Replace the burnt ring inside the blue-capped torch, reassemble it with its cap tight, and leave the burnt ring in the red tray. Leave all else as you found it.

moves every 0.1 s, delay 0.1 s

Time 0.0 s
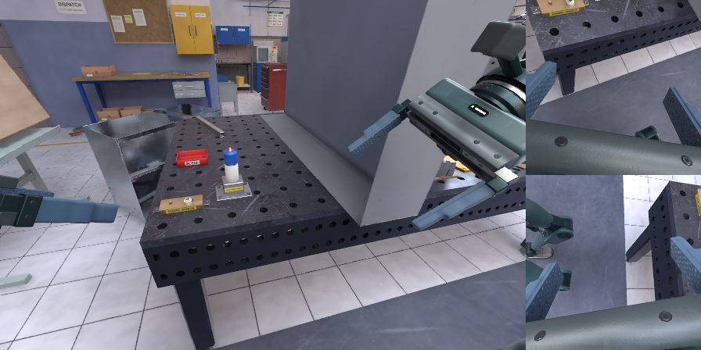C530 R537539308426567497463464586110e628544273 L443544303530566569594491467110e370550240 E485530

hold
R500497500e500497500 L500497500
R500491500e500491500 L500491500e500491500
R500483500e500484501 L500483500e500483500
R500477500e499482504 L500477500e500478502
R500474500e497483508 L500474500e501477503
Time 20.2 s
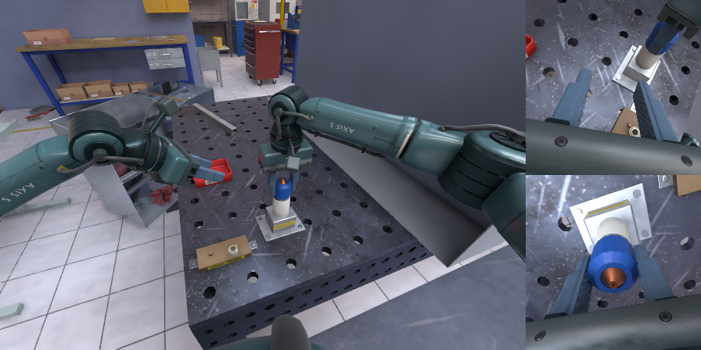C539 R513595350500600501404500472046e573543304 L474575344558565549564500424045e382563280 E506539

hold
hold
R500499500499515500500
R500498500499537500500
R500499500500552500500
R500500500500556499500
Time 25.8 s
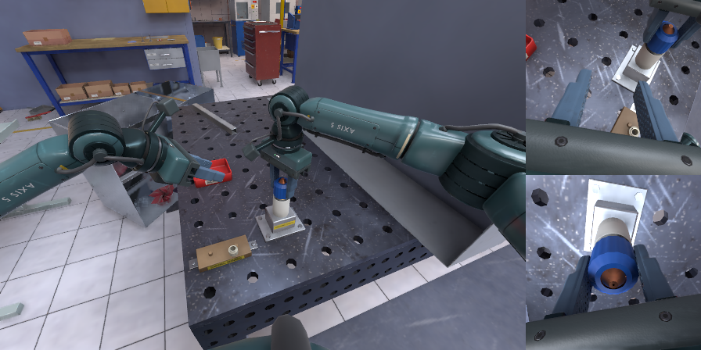C539 R513595350500600501419499559042e573543304 L474575344558565549564500424045e382563280 E506539

R500498500499443499500
R500497500499443499500
R500497500499458499500
R500497500500481499500
hold
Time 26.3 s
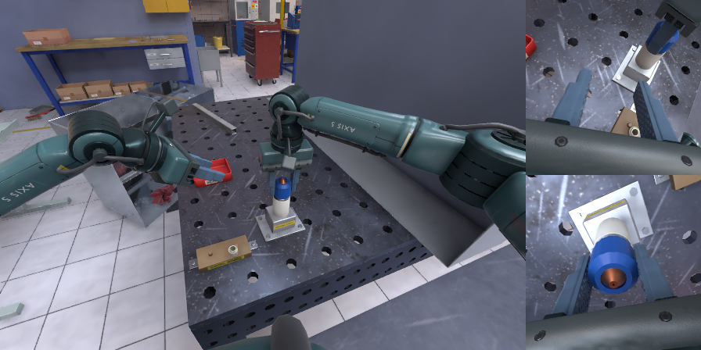C539 R513595350499600500404499474042e573543304 L474575344558565549564500424045e382563280 E506539

hold
R500500500500500500500
hold
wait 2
R500500500500500500510
hold
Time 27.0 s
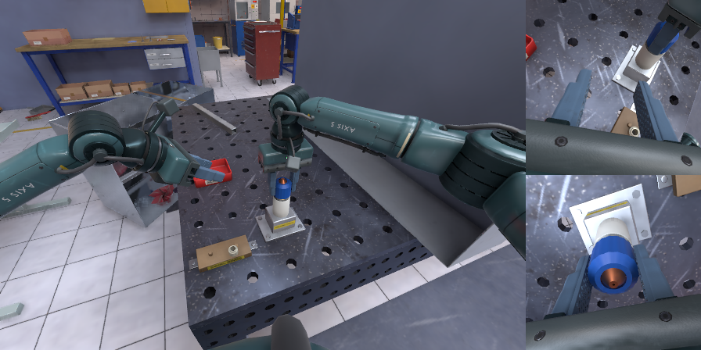C539 R513595350499600500404499472042e573543304 L474575344558565549564500424045e382563280 E506539

hold
hold
R500500500500503500500
R500499500500521499500
R500498500499542499500
R500498500499553500500
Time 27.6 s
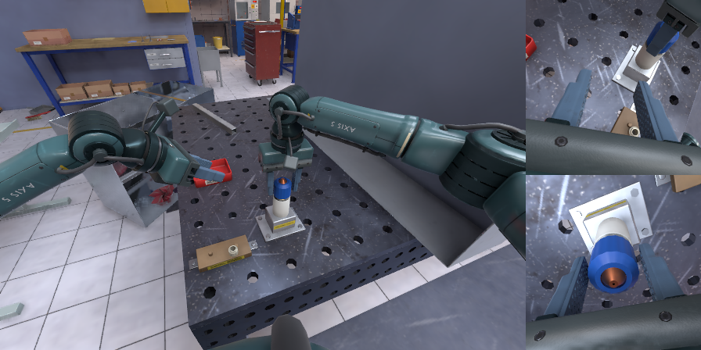C539 R513595350500600500400500493052e572543304 L474575344558565549564500424045e382563280 E506539

R500499500500557500500
R500500500500557499500
R500501500500557499500
R500501500500556500500
R500501500500556500500
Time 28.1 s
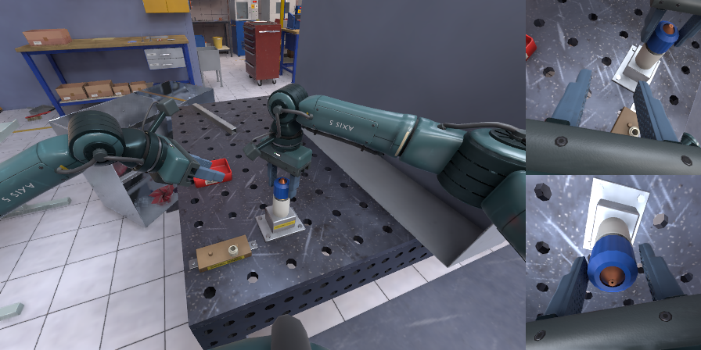C539 R513594350500600500443500582052e572543304 L474575344558565549564500424045e382563280 E506539

R500500500500556500500
R500500500500556500500
R500500500500556500500
R500500500500556500500
R500500500500556500500
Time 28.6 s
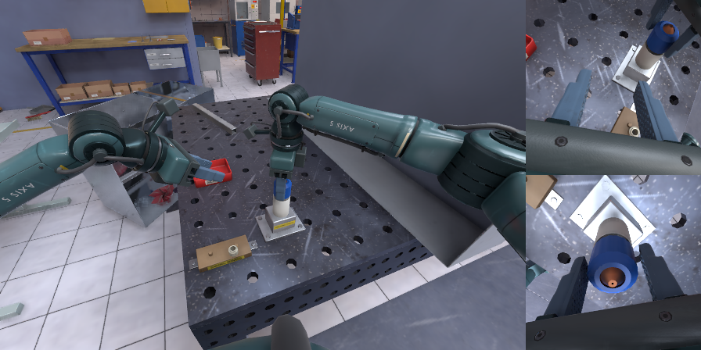C539 R513595350500600500532500595052e572543304 L474575344558565549564500424045e382563280 E506539

R500501500500556500500
R500501500499556500500
R500500500499557500500
R500500500500556499500
R500500499500556499500
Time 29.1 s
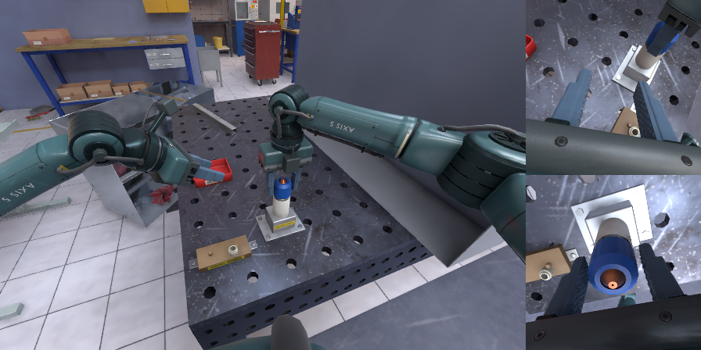C539 R514595350500600500600500509052e572544304 L474575344558565549564500424045e382563280 E506539

R500500499500556500500
R500500500500556500500
R500501501500557500500
R500501500500556500500
R500500500499556500500
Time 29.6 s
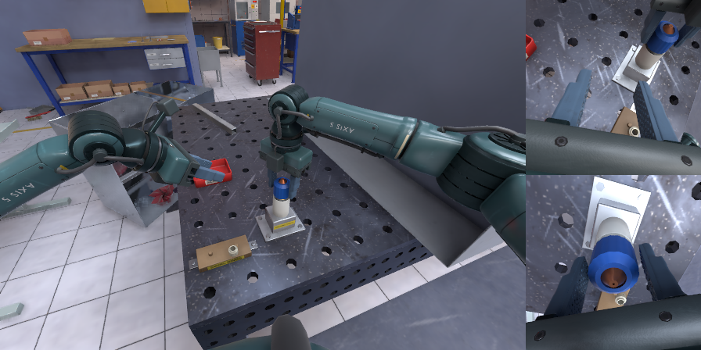C539 R513595350500600500558500419052e573544304 L474575344558565549564500424045e382563280 E506539

R500500500499554500500
R500500500500536499500
R500500500500514499500
hold
R500500500500500500479
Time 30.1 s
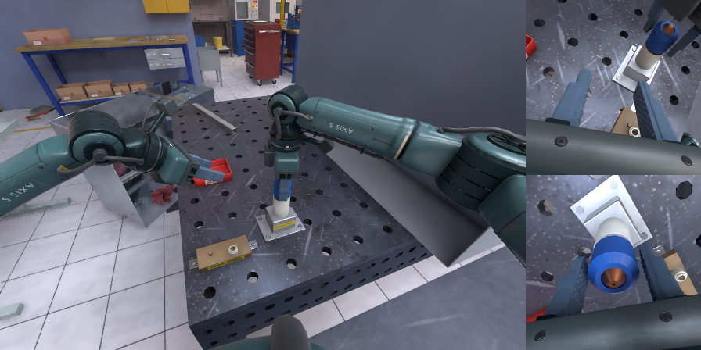C539 R513595350500600500499500400052e572544304 L474575344558565549564500424045e382563280 E506539

hold
hold
hold
R500500500500497500500
R500500500500479501500
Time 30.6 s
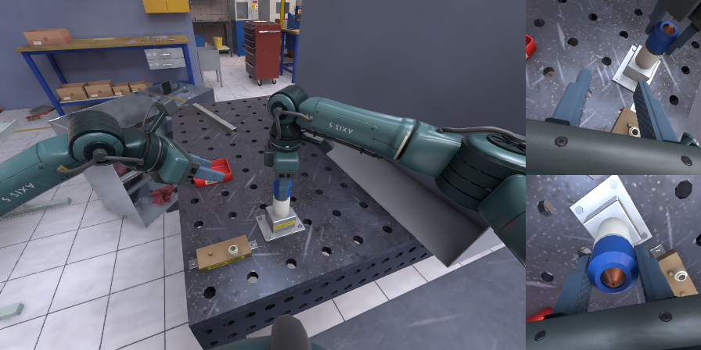C539 R513595350500600500499500400042e572544304 L474575344558565549564500424045e382563280 E506539

R500500500500457501500
R500500500500446501500
R500500501500444501500
R500500501500443501500
R500500501500443501500
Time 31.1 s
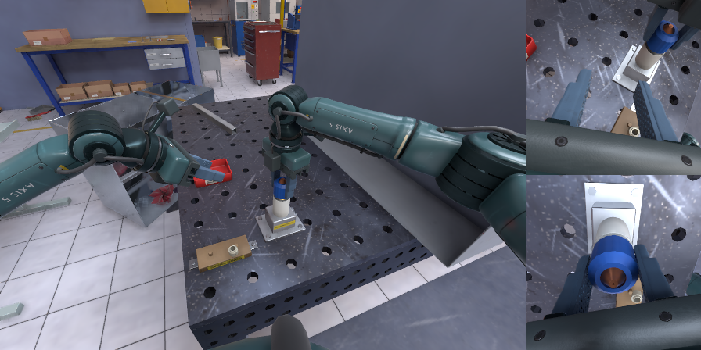C539 R513595350501600500573500432042e572544304 L474575344558565549564500424045e382563280 E506539

R500500501500443501500
R500500501500444501500
R500500501500444501500
R500500501499443501500
R499500501499444501500
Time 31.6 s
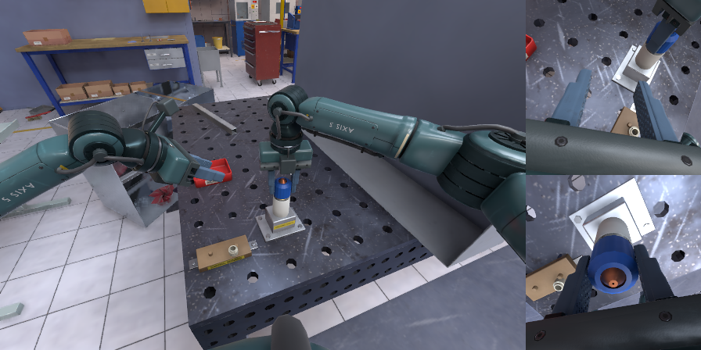C539 R514595350501600501598499519042e572543304 L474575344558565549564500424045e382563280 E506539

R499500501499445501500
R499500500499444501500
R499500500499444501500
R499500500499444501500
R499500500499444500500
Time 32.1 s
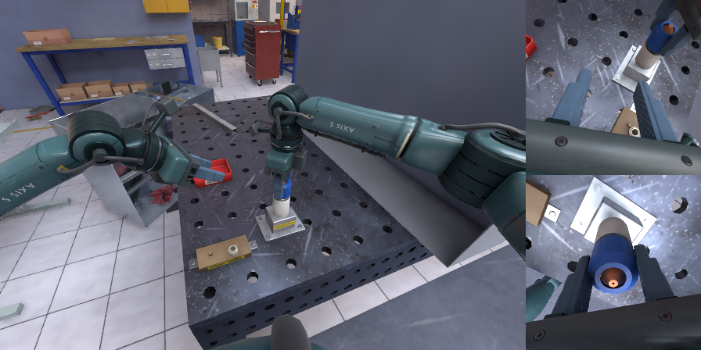C539 R514595350500600501524499597042e573543304 L474575344558565549564500424045e382563280 E506539

R499500500499443500500
R499500500499443500500
R499500500499443500500
R499499500499443500500
R499499500499443500500
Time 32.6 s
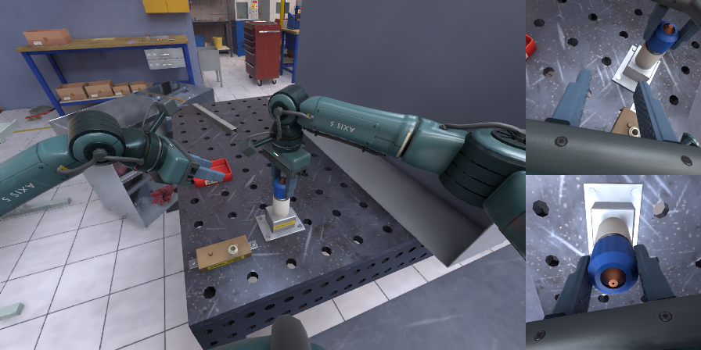C539 R513595350500600501428499569042e572543304 L474575344558565549564500424045e382563280 E506539

R500498500499444500500
R500498500500444500500
R500497500500446500500
R500497500500464500500
R500500500500486500500
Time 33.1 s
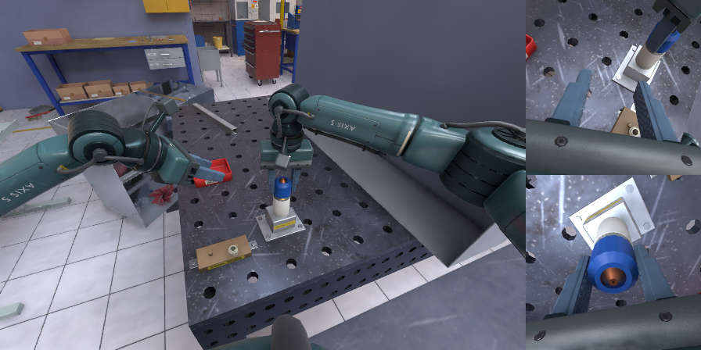C539 R514594350500600500403500478042e572542304 L474575344558565549564500424045e382563280 E506539

hold
hold
R500491500 L500500500500500500497
R500481500 L502500500
R500475500 L511500501
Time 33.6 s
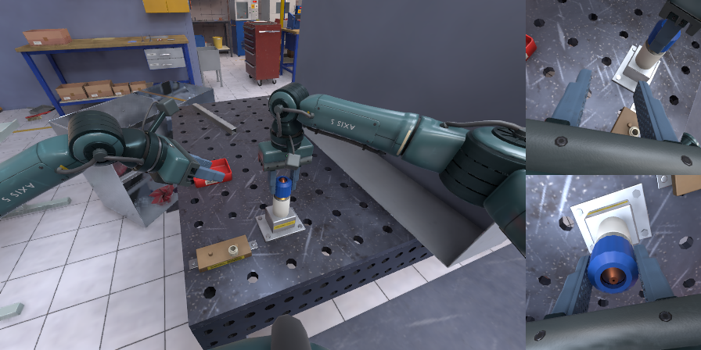C539 R514591350500600500404500472042e572540304 L474575344558565549564500424042e382563280 E506539

R500475499 L522500503
R501475500 L535501506
R505476502 L546501508
R515483506 L551500508
R527489511 L551500508
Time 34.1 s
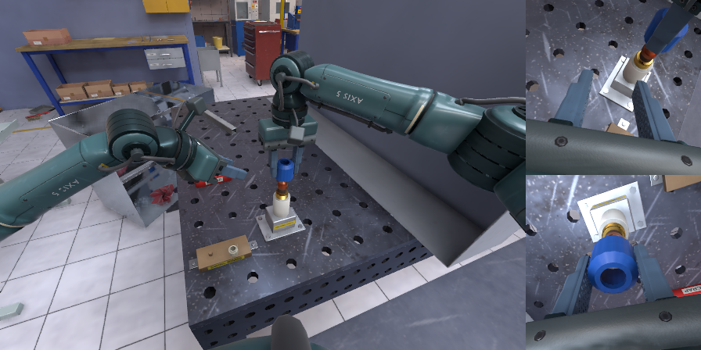C539 R515579350500600500404500472042e573534303 L491576347558565549564499424042e398569295 E506539

R538494515 L552501508
R543498517 L547503508
R545500518 L534509505
R541501517 L517514503
R531500513 L505511501501500500500
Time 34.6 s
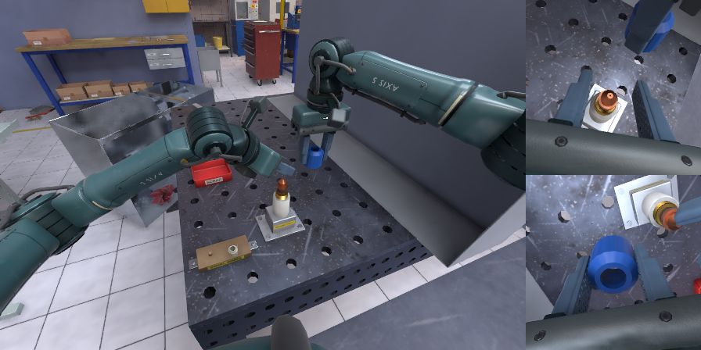C539 R536576359499600500404499473042e583534301 L514578351558565549564499424042e416573304 E506539

R521500508
R510500504
R503500501 L500500500
L500500500
hold
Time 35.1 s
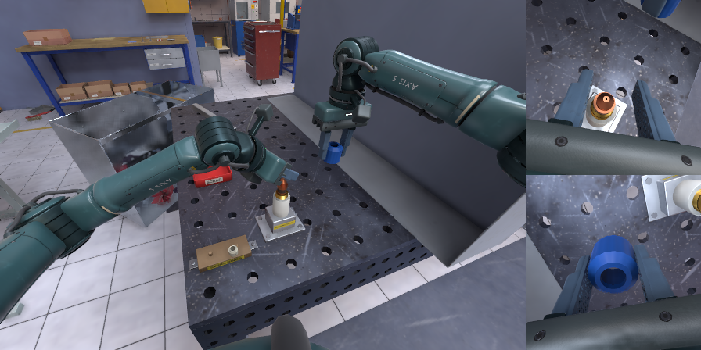C539 R544577362500600500404500473042e585534300 L515580351558565549565500424042e416573304 E506539

L500501499500500500496
L498506499
L496512500
L496514500
L497514500
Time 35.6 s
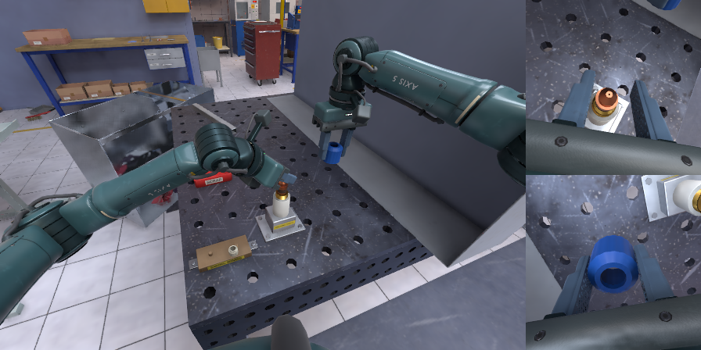C539 R544577362500600500404500473042e585534300 L514585351558565549565500424038e415575302 E506539

L499513500
L500512500
hold
L500502500
L500500500
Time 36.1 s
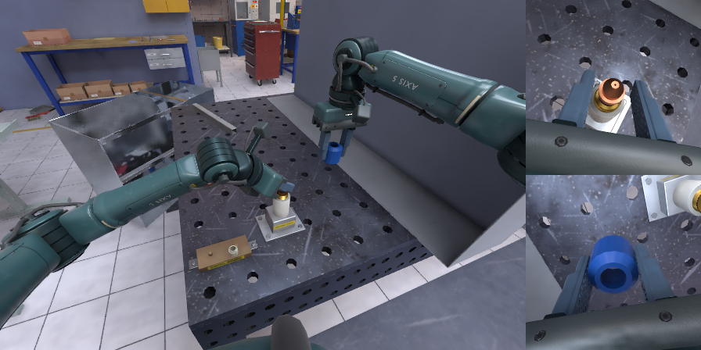C539 R544577362500600500404500473042e585534300 L513589351558565549565500424038e414578301 E506539

L500500500500500500484
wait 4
L500500500500500500495
hold
hold
L500492500
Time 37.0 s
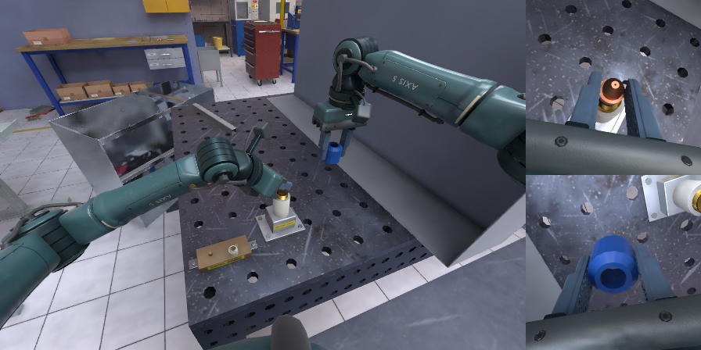C539 R544577362500600500404500473042e585534300 L513589351558565549565500424025e414578301 E506539

L500484500
L499480499
L496482497
L486486492499501500500
L475494485499503501500e474492490
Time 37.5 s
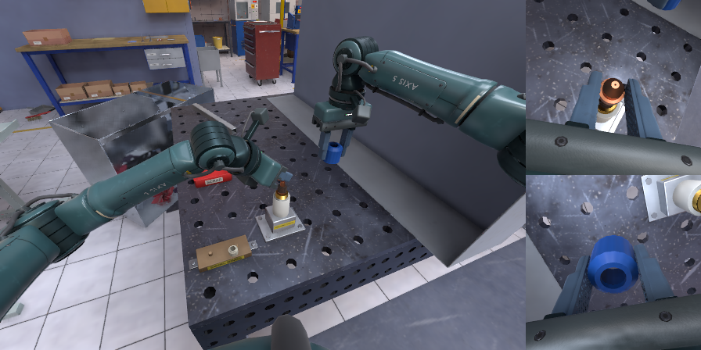C539 R544577362500600500404500473042e584534300 L511581349558565549564500423025e412574302 E506539

L465500480499503501500e462493481
L460505476499503500500
L458512475499504501500
L460518476499504501500
L463526478499504501500
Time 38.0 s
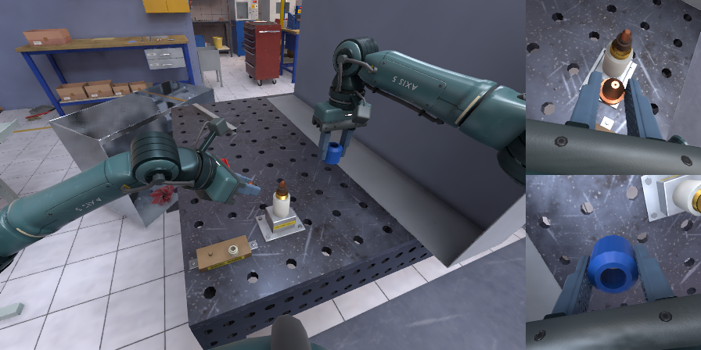C539 R544577362500600500404500473042e585534300 L490585337560566544559500419025e390571287 E506539

L467531480499504501500
L469535481499504501500
L472537483499503501500
L474538484499503501500
L477537486499503501500
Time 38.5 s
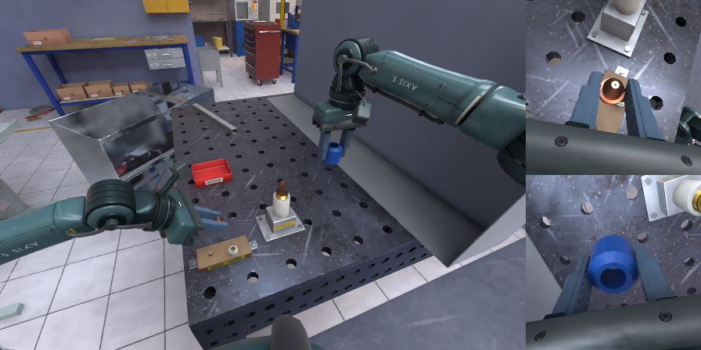C539 R544577362500600500404500473042e585534300 L474603327562568539554500416025e376565267 E506539

L484531491
L493523496
L498513499
hold
hold
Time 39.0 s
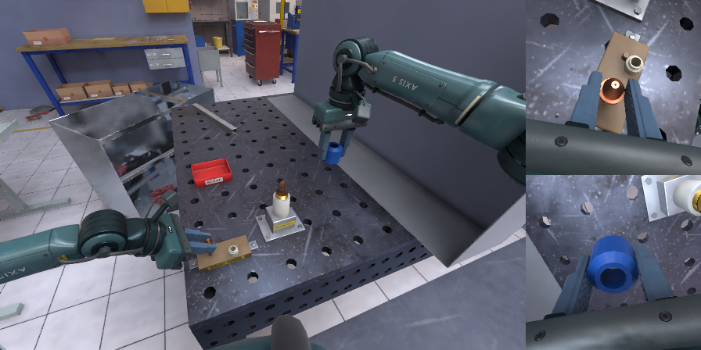C539 R544577362500600500404500473042e585534300 L470614324562569538552500415025e374565263 E506539

hold
L499505498501500498500
L499511497503500496500
L499515498502500496500
L499516499
L500512500
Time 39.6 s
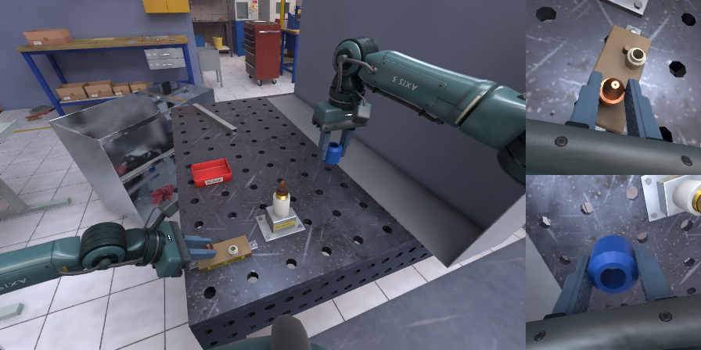C539 R544577362500600500404500473042e585534300 L469619323565565539552500415025e373566261 E506539

L500508500500500500511
hold
hold
L500500500
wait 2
L500489500
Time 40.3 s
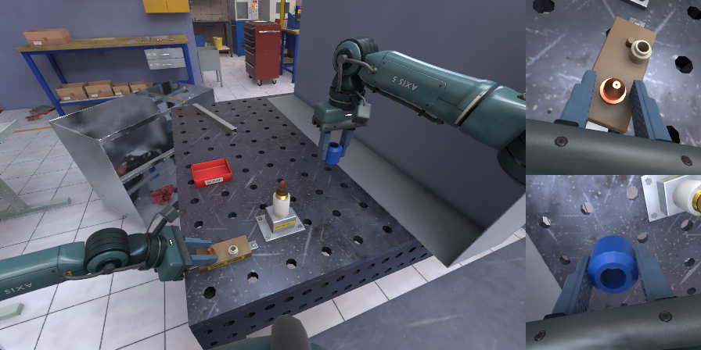C539 R544577362500600500404500473042e585534300 L469622323565565539552500415036e374567261 E506539

L501477500500500500505
L504468503
L510465506500499500500
L519461511500498500500e508505519
L526459515500497500500e515512529
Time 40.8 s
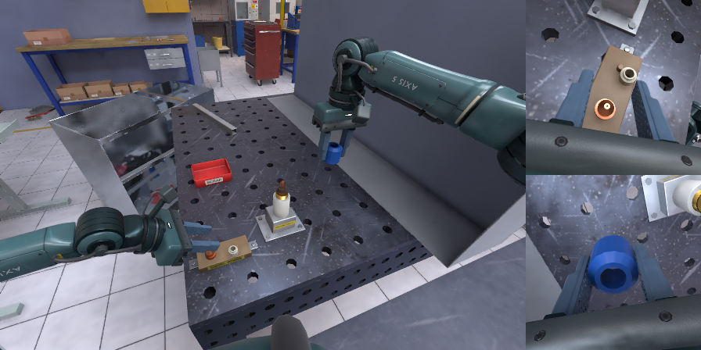C539 R544577362500600500404500473042e585534300 L474605326564565541553500416041e375565265 E506539

L528459518500496500500e521514535
L529460519500496500500
L533463520501497500500
L536469522501497500500
L540477525500496500500
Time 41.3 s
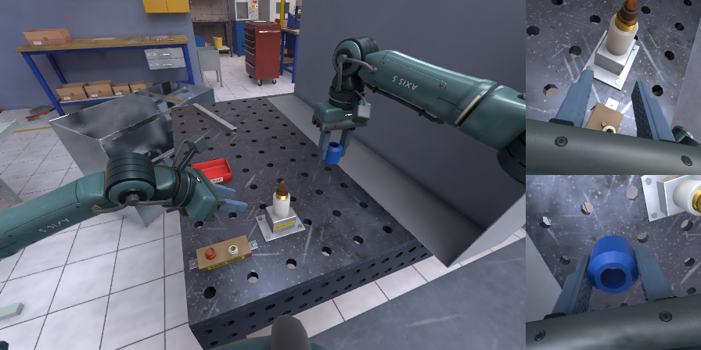C539 R544577362500600500404500473042e585534300 L491585337562565545559500419041e390572286 E506539

L544484526500496500500
L545490526500496500500
L541495525501496500500
L529506518
L515514510
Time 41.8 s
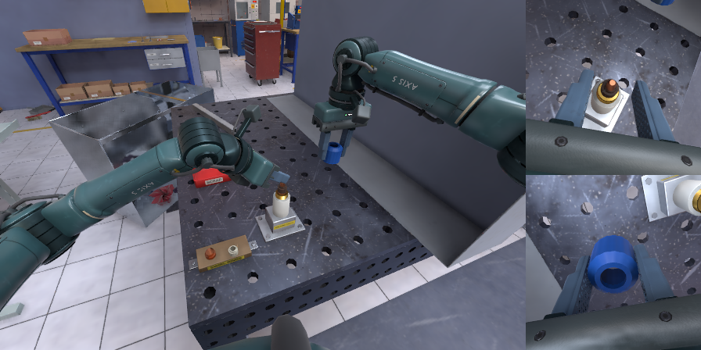C539 R544577362500600500404500473042e584534300 L512581350559565549564500423041e414574303 E506539

L505511504
L501504501500500500500
hold
hold
L499509500500500500494
L499517500
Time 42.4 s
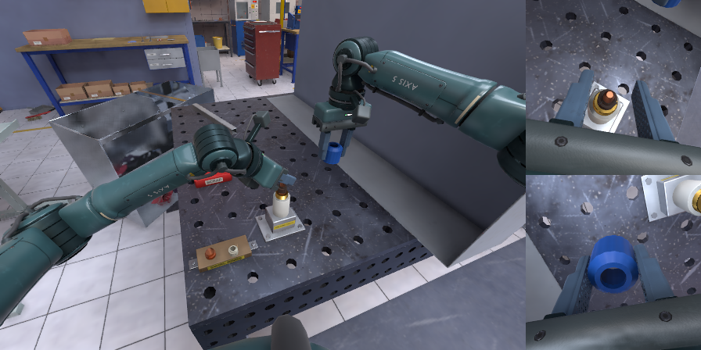C539 R544577362500600500404500473042e585534300 L513584351559565549564500423041e415576302 E506539

L500519500
L500516500
L500510500
hold
hold
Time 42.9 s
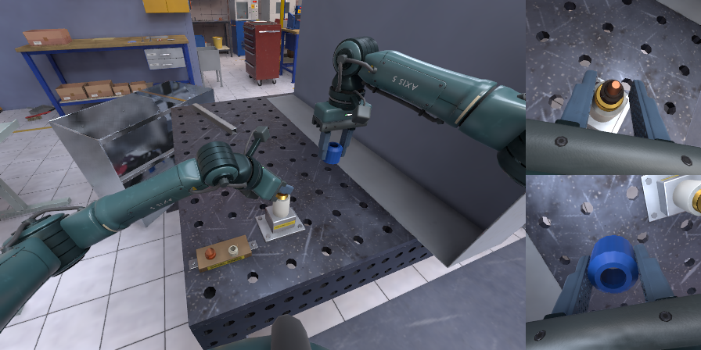C539 R544577362500600500404500473042e585534300 L513592351558565549564500423035e414579300 E506539

L500499499500500500484
hold
L500500500
hold
hold
